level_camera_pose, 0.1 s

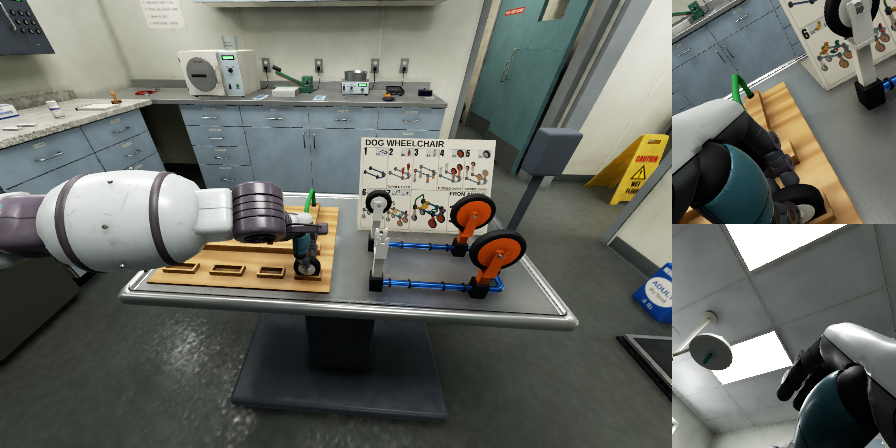R 579 203 306, -78 -13 61, 16 -99 -1, 50, tips 22 23 153, 30 93 155, 6 93 155. L -74 434 455, 9 99 4, -6 5 -100, 12, tips 21 -42 152, 34 -74 154, 9 -75 154. Base. Head 3 36. Camera 511, 0 59 81, 100 0 0
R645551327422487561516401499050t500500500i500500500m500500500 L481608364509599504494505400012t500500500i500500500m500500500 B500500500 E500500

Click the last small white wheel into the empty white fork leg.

R645551327422487561516401499051 L482605364509599504494505400000t504469487i497515494m499515494 E499501
